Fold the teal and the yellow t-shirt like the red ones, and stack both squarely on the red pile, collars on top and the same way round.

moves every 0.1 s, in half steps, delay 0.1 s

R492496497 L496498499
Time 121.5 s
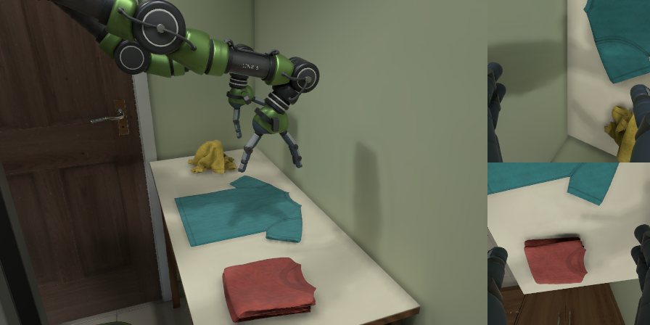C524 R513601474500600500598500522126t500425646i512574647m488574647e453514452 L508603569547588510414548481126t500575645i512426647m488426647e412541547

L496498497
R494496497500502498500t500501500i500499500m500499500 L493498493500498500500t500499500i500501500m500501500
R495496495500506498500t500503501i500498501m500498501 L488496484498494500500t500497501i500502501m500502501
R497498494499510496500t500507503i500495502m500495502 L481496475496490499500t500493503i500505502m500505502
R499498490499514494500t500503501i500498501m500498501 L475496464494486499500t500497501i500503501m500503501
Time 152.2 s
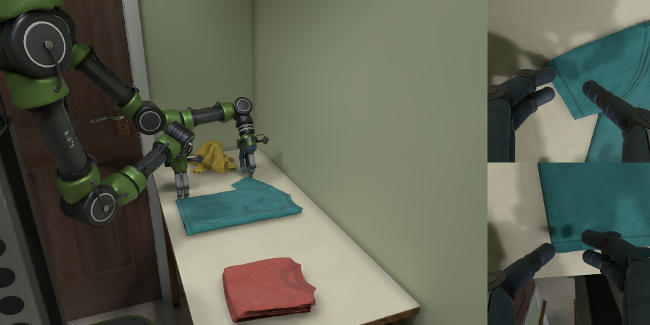C524 R442654539500600501532501405027t500477645i512521646m488521646e403613448 L500654578500600500532500405028t500523645i512478646m488478647e414594562

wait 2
R498504498 L498504498
R498512498 L498512498
R501518496 L498518498
R501522496498500500500 L496522499
R501522496 L498520500
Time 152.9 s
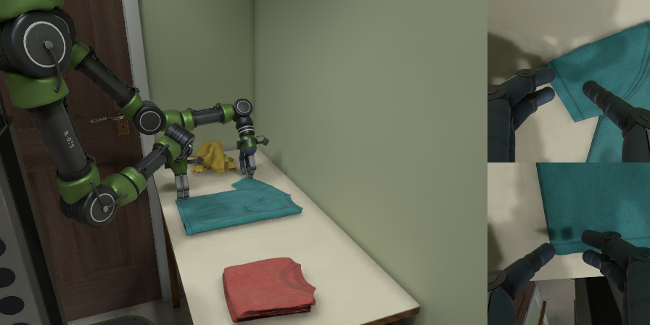C524 R442656538500600501532501405027t500477645i512521646m488521646e403613448 L500656578500600500532500405028t500523645i512478646m488478647e414594562

R498518498 L498518500
R498512498 L498510498
hold
L498500498
hold
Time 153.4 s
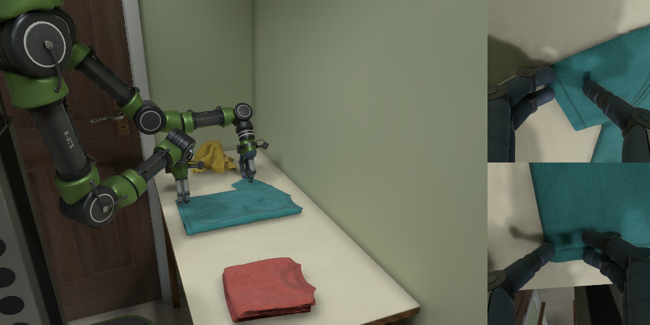C524 R442659538500600500532500405027t500477645i512521646m488521646e403613448 L500659578500600500532500405028t500523645i512478646m488478647e414594562

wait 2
R498502498 L498502498
R498504498 L498504498
R498506498 L498506498
R500506498 L498506498
R500506498 L498508498
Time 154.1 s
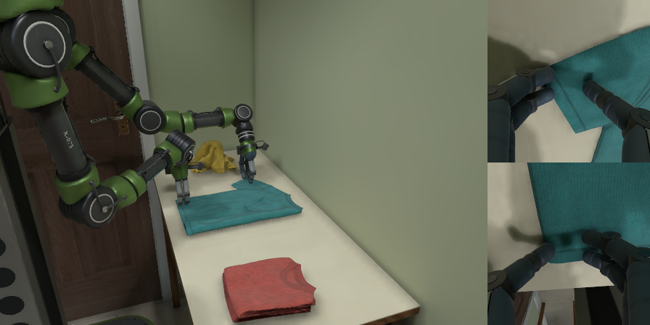C524 R442660538500600500532500405027t500477645i512521646m488521646e403613448 L500660578500600500532500405028t500523645i512478646m488478646e414594562

R500506500 L498508498
R500508500
Rt500502500i500499500m500499500 L498506498t500497500i500502500m500502500
R501506496t500508498i500494499m500494499 L498504498t500491497i500507498m500507498
Rt500516494i500488496m500488496 L499504496t500484494i500513496m500513496
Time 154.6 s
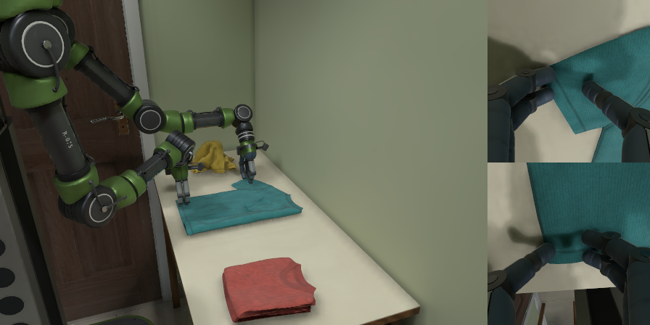C524 R442661538500600500532500405026t500478645i512521646m488521646e403613448 L500661578501600500532500405026t500522645i512479646m488479646e415593562

R499506494t500522490i500482494m500482494 L499504496t500479491i500517494m500517495
R499504494t500518492i500485495m500485495 L499502494t500483493i500515495m500514496
Rt500509497i500491498m500491498 L499500494t500491497i500509498
R499500494t500505499i500494499m500494499 L499502494t500496499i500506499m500505499
R499502494t500504500i500495500m500495500 Lt500498501i500503500m500503500
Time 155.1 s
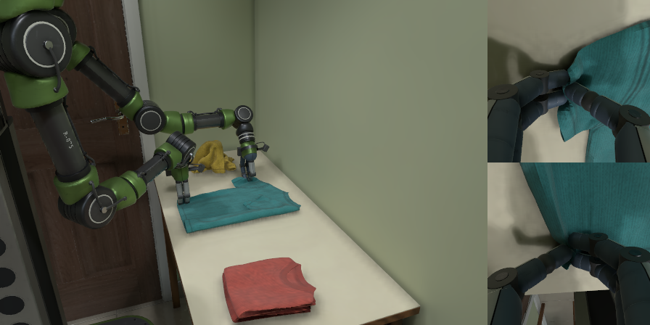C524 R442661537500600500532500405000t500494639i512508643m488508643e403613447 L500661577500600500532500405000t500505639i512492643m488492643e415594562

R501504494 L499504496
R501506494t500503500i500496499m500496499 L499504494t500499501m500502500
R501506494t500505499i500496499m500495499 Lt500498500i500504499m500504499
R501506494t500504499m500496499 L501506494
R501504492t500508497i500494498m500493498 L501506494t500493497i500508497m500508498
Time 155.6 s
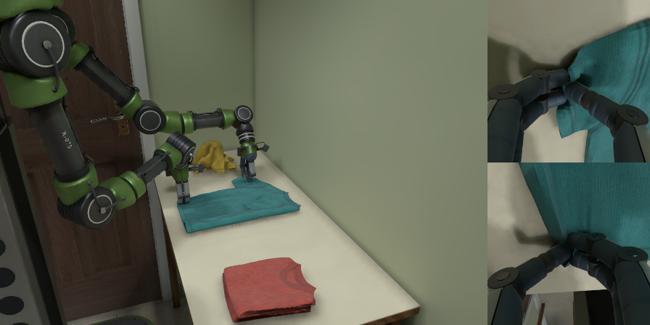C524 R442661537500600500532500405000t500493641i512507644m488507644e403613447 L500661577501600501532500405000t500505641i512492644m488492644e415593562

hold
R499506492t500513494i500490496m500490496 L499504494t500488494i500512495m500512495
R499506492i500489495m500489495 L499504494t500487493i500513495m500512495
R499504492t500515492i500488494m500488494 L499504494t500486493m500513495
R501504492t500516492i500488494m500487494 L499504494i500513494
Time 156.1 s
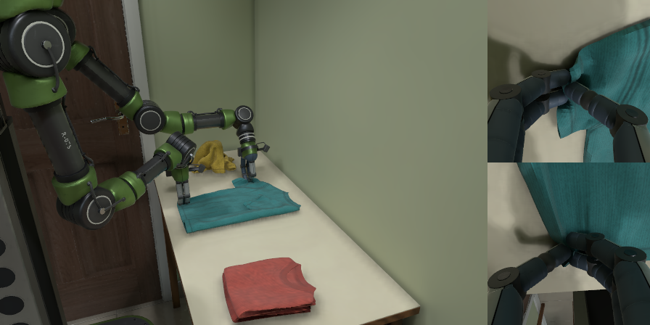C524 R443661536500600500532500405000t500493641i512506644m488506644e402613446 L501661576500600500532500405000t500504641i512493644m488493644e415593561

L499506494i500513494
Lt500486492i500514494m500514494
L499504496
Ri500487494
Lt500485492
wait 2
L498502498
R499502496502500500500 L499498496500500502500
R499500496504500501500 L499490494502500502500
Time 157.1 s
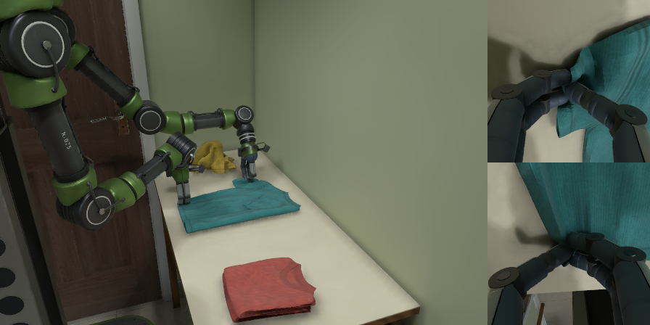C524 R443661535500600500532500405000t500494642i512506644m488506644e402613446 L501661576500600500532500405000t500504641i512494644m488493644e415594561

R499498494506500503500 L501480492
R499494494508498503500 L502468488506500501500i500514493
R499488492510498503500 L502458484506502501500
R499484492512500504500 L503454478508502503500
R501482492514500504500 L506454475508500503500
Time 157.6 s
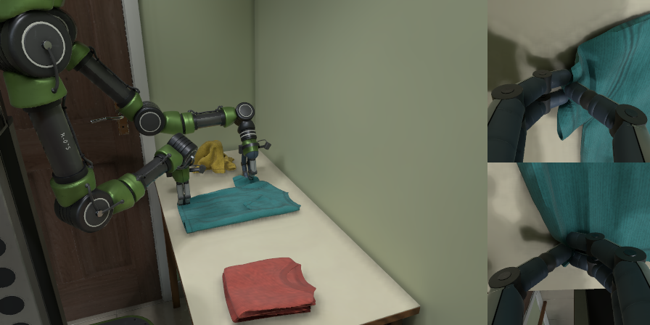C524 R443660535498600504532505405000t500494642i512506644m488507644e401614444 L501657574499600503532503405000t500504641i512494645m488494644e415594559

R501484492514500504500 L508456471508500503500
R501486490516500504500 L511462467510500503500
R502486488518500504500 L511466461512500504500
R504486486519500507500 L514468454516500502500
R504488484519500507500 L516472446518500502500
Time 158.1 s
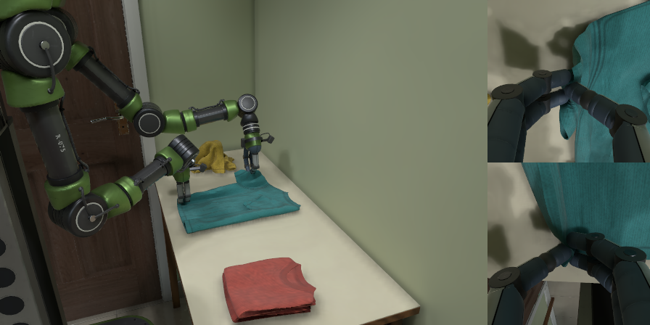C524 R443657533495599515532516407000t500494642i512506644m488507644e399614440 L503648568497599509531510406000t500504641i512494645m488494644e416594556

R504488484519500507500 L518474440518500502500
R502490484519500507500 L519480438518500502500
R502492484521500507500 L519486438518500502500
R504496484521500507500m500486494 L516494440520500503500
R504498484521500507500 L516500442520500503500
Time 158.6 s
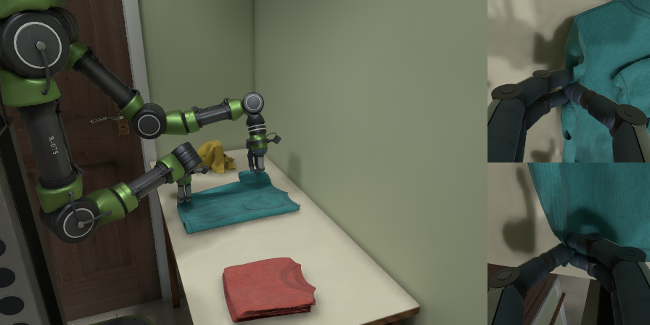C524 R444655530490595530531531410000t500494642i512506644m488507644e396614436 L507643556495597523531523408000t500504641i512494644m488494644e420593548

R504500484521500507500t500516491 L516508444520500503500
R504500482521500507500 L516514444520500501500
R504502482523500507500 L513518447520500501500
R502502484523500507500 L513518449520502501500
R502502486521500507500 L510520455518502502500
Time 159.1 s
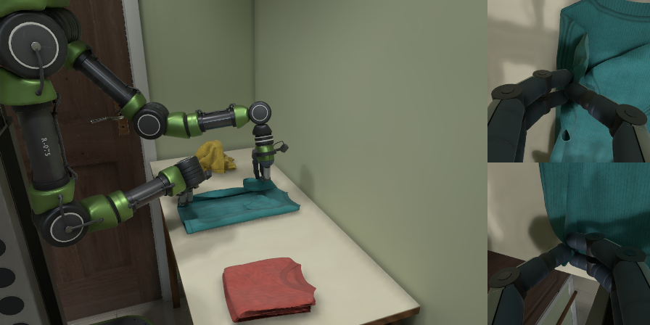C524 R445654527485588545528547417000t500494642i512506644m488506644e392614433 L511645544493593537531538412000t500504641i512494644m488494644e423590539

R502502486521500507500 L510520459516500502500
R502506486519500507500 L509524465514500500500
R502508488519500507500 L508526469512500500500
R501510490517500506500 L506526473512500500500
R501510492518500504500 L503524476510500499500
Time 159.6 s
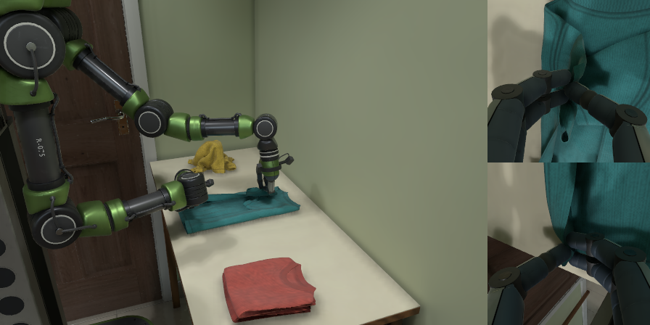C524 R446655524480579558525561425000t500494642i512506644m488506644e390614431 L514650536492587548530548418000t500504641i512494644m488494644e428585532

R501510494516500504500 L502520482508500499500
R501508496512500504500 L502516488506502499500
R500504498508500503500 L501512492
R498504498 L499508496504500501500
R498502500502500500500 L498504500502500500500
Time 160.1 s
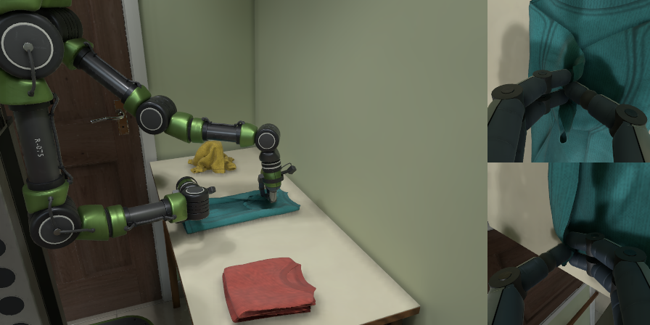C524 R447657523478571566523570432000t500494642i512506644m488506644e390614432 L515655532492584554529554421000t500504641i512494644m488494644e430582529

R498500500
hold
hold
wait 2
R498500502 L495498503
hold
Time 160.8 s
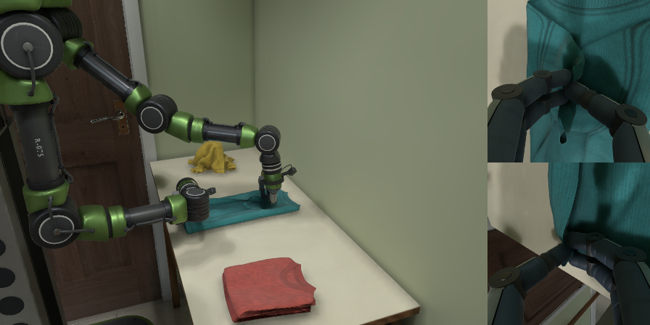C524 R447657523477571567523571433000t500494642i512506644m488506644e390614432 L515655532492583554529554421000t500504641i512494644m488494644e431581528

hold
hold
hold
Rt500512494i500490496m500490495 L498498500492500499500t500487493i500512494m500512494
Rt500510496i500492497m500492497 L498496500486500496500t500496498i500504498m500504498
Rt500506498i500495498m500495498 L498494500480500495500t500507503i500495501m500496501
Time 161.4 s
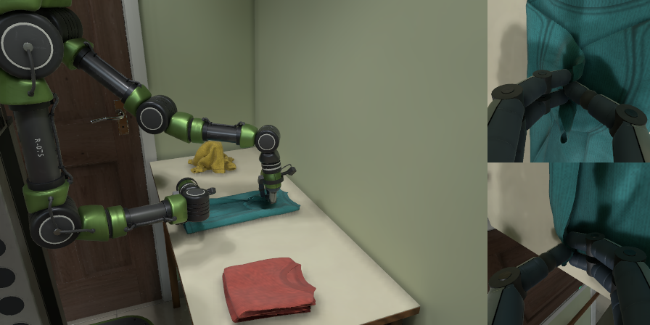C524 R447657523477571567523571433000t500494642i512506644m488506644e390614432 L515655532492585553529552420000t500504641i512494644m488494644e430582529

R498498500t500497502i500504501m500503501 L498494500478500495500t500512504i500491502m500491502
Rt500490503i500509502m500509502 L498494500478500495500t500515504i500488502m500488502
R498496500t500490503i500509502 L496496499478500495500t500509502i500493501m500492501
R498496500t500488502i500510501m500510501 L498496498478500495500t500507501i500493501m500494501
R498496498t500495500i500505500m500505500 L498498498478500495500t500504500m500496500
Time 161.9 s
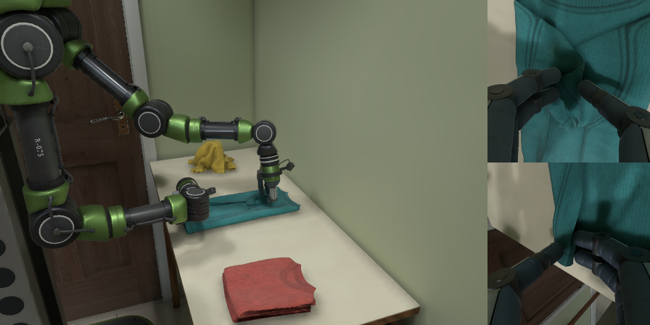C524 R447657523477571567523571433012t500485645i512514646m488514647e390614432 L515655531495592539531538413019t500518645i512483646m488483646e427586533

R499496496t500495500i500505500m500505500 L498496500476500495500t500505500i500495500m500495500
R501496494t500497500m500504500 L498498500473500494500
R501494492i500503500 L496498499471500494500t500505500i500495500m500495500
R501494490t500498500i500503500m500503500 L498498500469500494500
R502494486i500502500 L498496500469500494500t500505500i500494500m500495500
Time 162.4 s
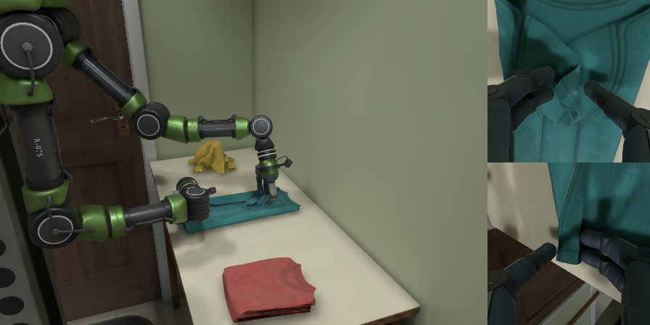C524 R447656522477571567523571433025t500478645i512521646m488521647e389614432 L515655530499598520532519407032t500525646i512476647m488476646e424589537

R504492484t500498500i500502500m500502500 L498498500468500496500i500496500
R504492482 L496498497468500496500t500505500i500495500m500494500
R505490480t500498500m500501500 L498498498469500494500m500496500
R505490480496500499500t500499500i500501500 L499498496476500495500i500497500m500497500
R507488481492500497500t500499500i500501500m500501500 L499498492486500496500
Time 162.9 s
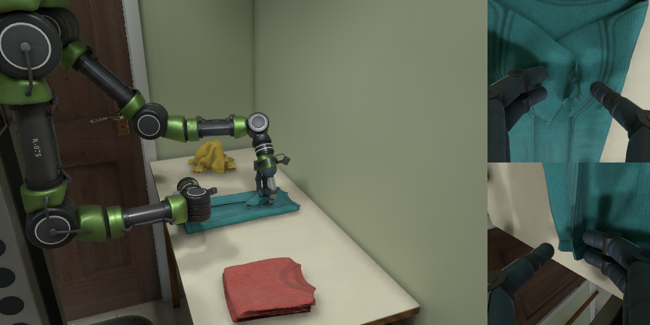C524 R448655518477571567523571433030t500476646i512523646m488523647e388614432 L515655529503600497532496405045t500531646i512470647m488470646e422591543

R507488481490500497500 L500500488492500499500
R509486479488500496500t500499500i500501500m500501500 L502500486494500499500t500501500i500499500m500499500
R509486477488500496500 L502498484
R511484477488500496500t500499500i500501500m500501500 L502498484496500499500t500501500i500499500m500499500
R513484478488500496500 L502500482496500499500
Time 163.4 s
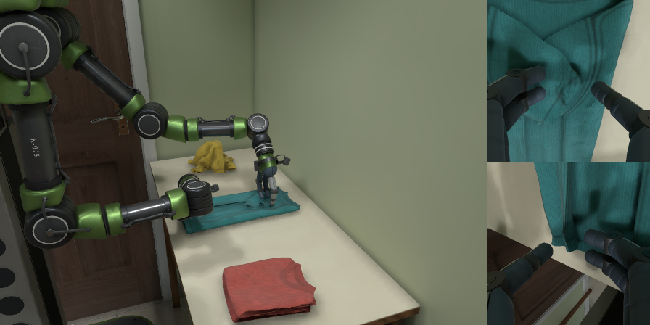C524 R451652514479576561524565428032t500475646i512524647m488524647e388614432 L516655527504599491532490406047t500533646i512469647m488469646e422591543

R515482476488500496500t500499500i500501500m500501500 L505500480494500499500
R516482474488500496500 L505500476494500499500
R518480472488500496500i500501500m500501500 L505498476494500499500t500501500i500499500m500499500
R518480472489500494500 L504500474
R518478470489500494500t500499500i500501500m500501500 L506498473496500497500t500501500m500499500
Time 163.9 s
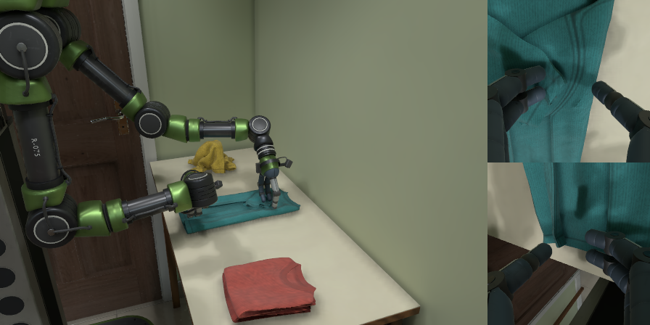C524 R454649508481582554526558422035t500474646i512525647m488525647e389614432 L517655522504599487532486406048t500533646i512468647m488468646e423590542

R520478468486500496500 L506500471494500497500
R520476470488500496500 L506500473
R513484480 L504500482496500499500
L501498490
R500498498498500500500
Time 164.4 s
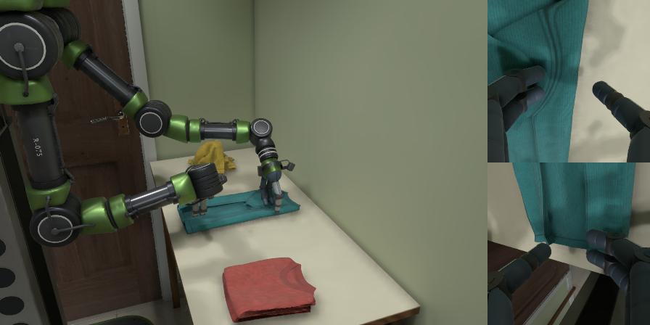C524 R459645502484586548527551418036t500473646i512526647m488526647e391614434 L519655517505599484532483407049t500534646i512468647m488468646e425589541

R498498500
hold
R498498500
R502498498 L498494502
R508496497498500498500 L498488502500500498500t500499500
R519490495496500497500 L499478504
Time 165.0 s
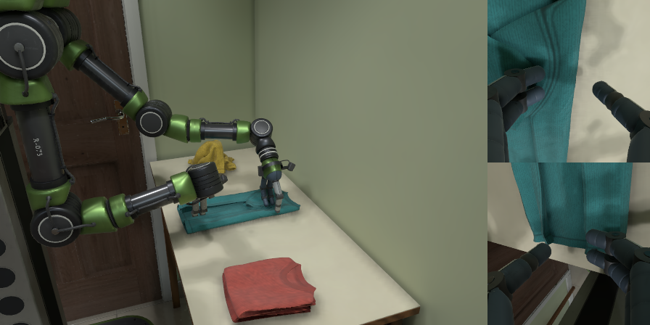C524 R459644502484586548527550418036t500473646i512526647m488526647e391614434 L519655516505599484532483407049t500534646i512468647m488468646e425588541

R531486492495500495500t500501500 L499468504501500496500i500501500
R545482492493500495500 L501462508501500494500t500496499i500504499m500503500
R557484494493500493500 L500462514503500494500t500498500i500502500m500502500
R568484501491502493500 L500468526503500494500t500496499i500503499m500503499
R576488508491502491500 L499474538503500494500t500499500i500501500m500502500
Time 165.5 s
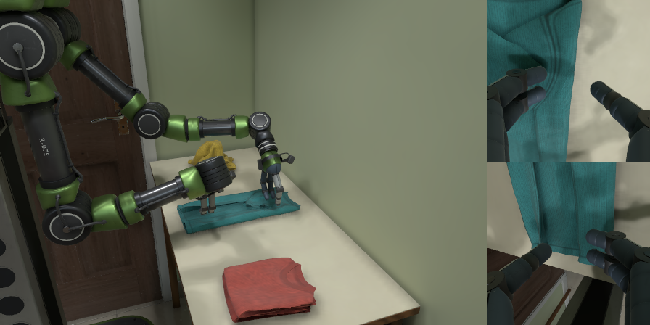C524 R467642500486589544529546416035t500474646i512526647m488526647e398614436 L520649518509598484531482407045t500531645i512470646m488469646e423590541

R581490515489502490500 L499480552501500494500t500497500i500502500m500502500
R582490517489502490500i500499500m500499500 L497484564501500494500t500500501
R586490518489502488500 L496486572503500494500t500497500i500502500m500502500
R586492518491502489500 L493488578503500494500t500500501i500499500m500499500
R586494518491502489500 L494490574503500494500i500501500m500501500
